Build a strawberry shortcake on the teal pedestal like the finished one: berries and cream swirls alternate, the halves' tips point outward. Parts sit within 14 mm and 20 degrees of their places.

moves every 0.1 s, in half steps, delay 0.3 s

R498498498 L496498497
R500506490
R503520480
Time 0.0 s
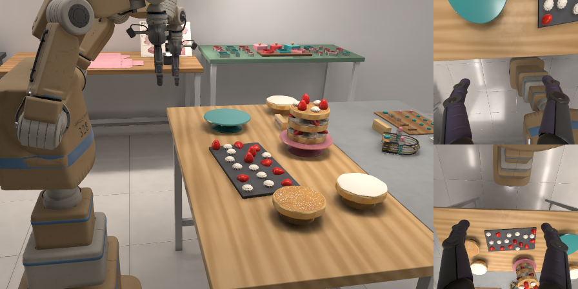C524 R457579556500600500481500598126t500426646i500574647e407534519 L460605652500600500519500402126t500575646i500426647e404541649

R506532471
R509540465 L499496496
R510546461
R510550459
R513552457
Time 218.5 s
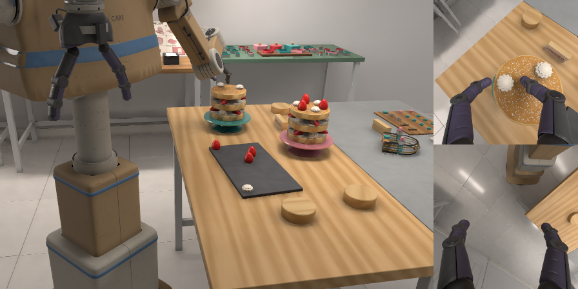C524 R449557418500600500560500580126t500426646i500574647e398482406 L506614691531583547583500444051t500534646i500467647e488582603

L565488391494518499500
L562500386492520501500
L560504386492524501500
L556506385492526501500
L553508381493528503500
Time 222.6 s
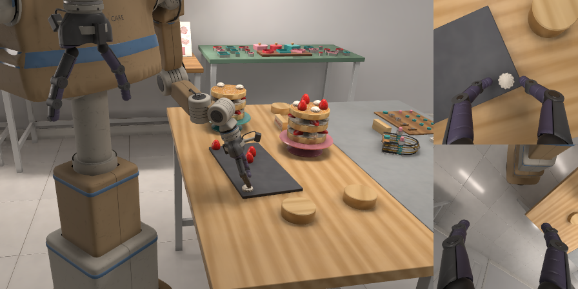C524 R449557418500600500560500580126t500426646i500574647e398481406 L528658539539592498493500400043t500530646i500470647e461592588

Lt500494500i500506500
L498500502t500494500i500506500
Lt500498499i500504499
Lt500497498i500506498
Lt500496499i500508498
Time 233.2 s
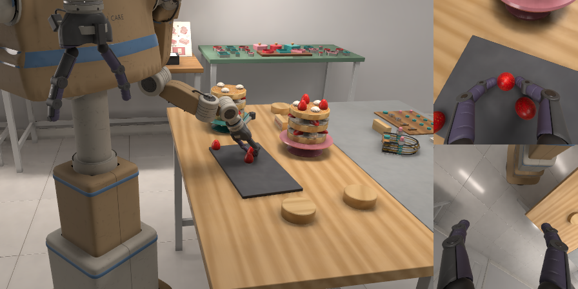C524 R449557418500600500560500580126t500426646i500574647e398481406 L535661604542582538566500425030t500524646i500478646e449591588

L497440510500498500500e502496527
L494422525500496500500e506492537
L492408541500494500500e514488553
L489404559500492502500e527478575
L487404573498490502500e541456614
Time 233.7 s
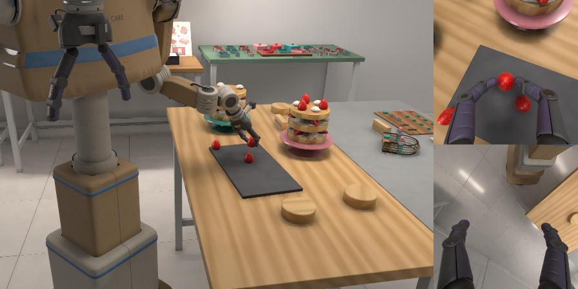C524 R449557418500600500560500580126t500426646i500574647e398481406 L534647607542582538567500426029t500523646i500478647e448590594

L484412580498488502500e525444613
L483420588500488502500e503456573
L483422597502488500500
L481428600502488500500e489506490
L478436604502488500500e504516476
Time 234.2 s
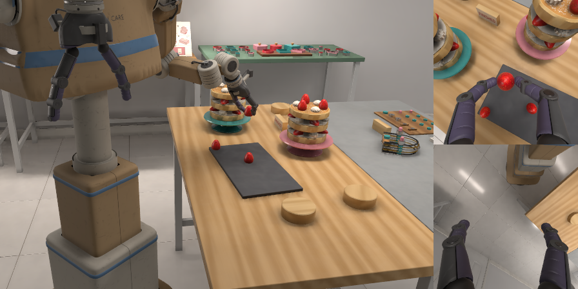C524 R449557418500600500560500580126t500426646i500574647e398481406 L530623626538583540573499432029t500523646i500478647e451580616

L478446608502488500500e523516479
L478462616502488500500
L478480620504488499500
L477502612504490499500
L480522594504492501500
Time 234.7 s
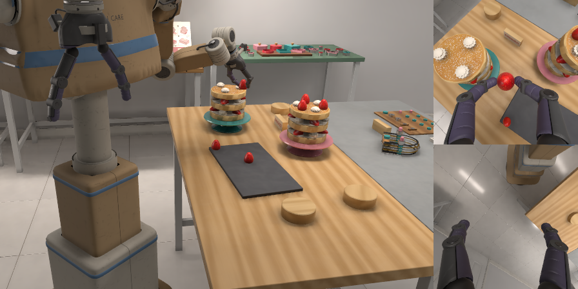C524 R449557418500600500560500580126t500426646i500574647e398481406 L526608651535583543579499439029t500523646i500478647e452583612

L485542558504494503500
L490550525
L493544507
L496536501
L498520500
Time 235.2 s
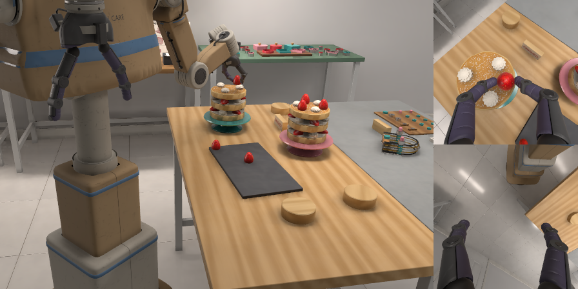C524 R449557418500600500560500580126t500426646i500574647e398481406 L521614674532583546583499444029t500523646i500478647e483587593

hold
hold
hold
hold
hold
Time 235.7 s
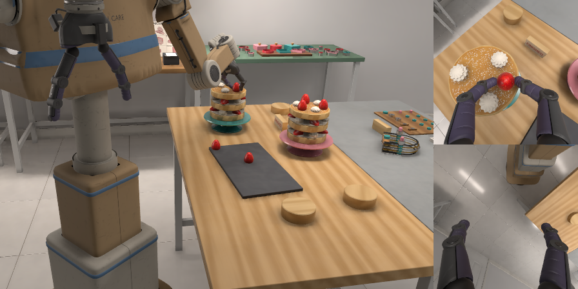C524 R449557418500600500560500580126t500426646i500574647e398481406 L521619674532582547583500444029t500523646i500478647e490586587

L496498497
hold
hold
L496496499
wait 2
Lt500499499i500502499
Lt500501500i500501500
Lt500502500i500498500
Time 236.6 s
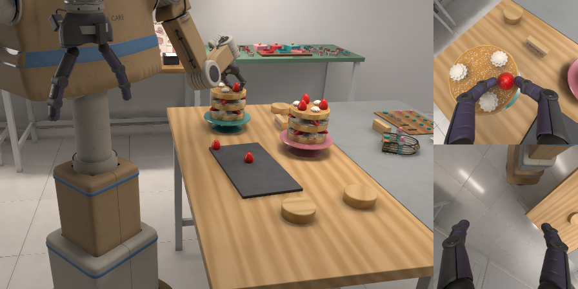C524 R449557418500600500560500580126t500426646i500574647e398481406 L521619674531582547583500444030t500524646i500477647e489586587

Lt500504500i500495500
Lt500510500i500489500
Li500491500
Lt500506500
hold
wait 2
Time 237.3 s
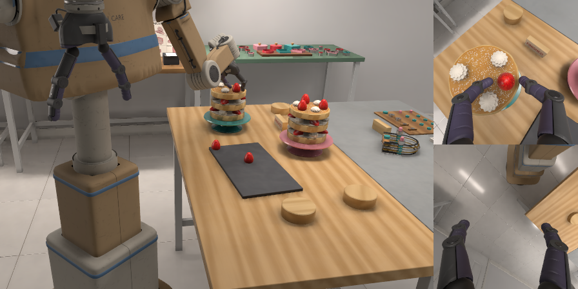C524 R449557418500600500560500580126t500426646i500574647e398481406 L521619674531582547583500444048t500533646i500468647e489586587

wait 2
L498488500
L498474500
L497458495498500500500
L498446488
L504450462496500499500e382498585
L508462422492502499500e373488578
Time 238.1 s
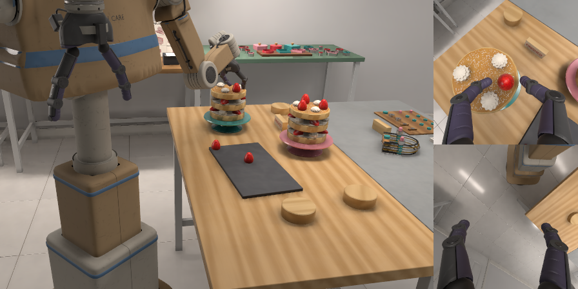C524 R449557418500600500560500580126t500426646i500574647e398481406 L521614674531582547583500444050t500534646i500467647e482587593

L508480392490502500500e389474568
L510498378488502502500
L513516377485502504500
L512530378485502504500
L512540382487502504500
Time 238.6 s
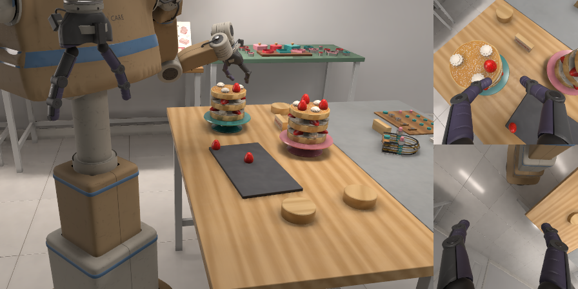C524 R449557418500600500560500580126t500426646i500574647e398481406 L523607656531585544583499444050t500534646i500467647e457584611

L511544386489502504500
L513550387489500504500
L512556393491500505500
L512564393493500505500
L512568397495500505500e560516477
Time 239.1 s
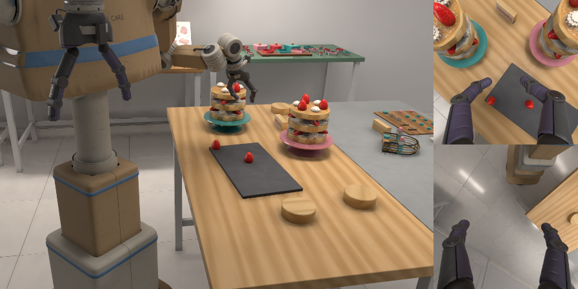C524 R449557418500600500560500580126t500426646i500574647e398481406 L528619621526590535583498444050t500534646i500467647e454576622

L512568407e554524464
L511570417498502502500
L506566436
L501556464
L498540484498500500500
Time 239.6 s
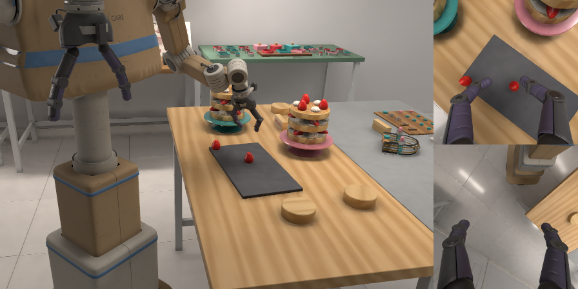C524 R449557418500600500560500580126t500426646i500574647e398482406 L531639596522592533583500445050t500534646i500467647e469581616

hold
L498500500
hold
hold
hold
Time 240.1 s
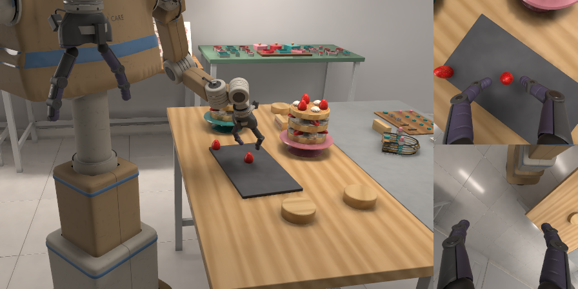C524 R449557418500600500560500580126t500426646i500574647e397481406 L532648591522592533583500444050t500534646i500467647e468585608

L500498502
hold
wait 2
L500526502t500495500i500505500
L500552502
L498554500t500495500i500505500
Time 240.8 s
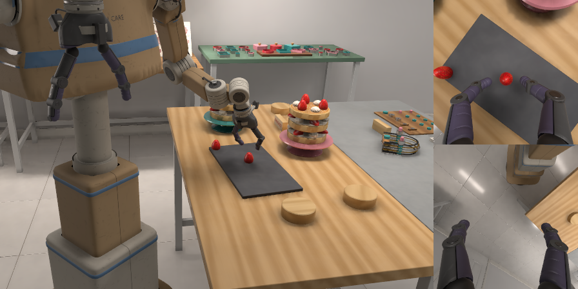C524 R449557418500600500560500580126t500426646i500574647e398481406 L532648591522592533583500444050t500534646i500467647e467585608

L498544500t500494500i500505500
L498528502t500494500i500505500
L498510502t500494500i500505500
Lt500494500i500505500
Lt500497500i500505500
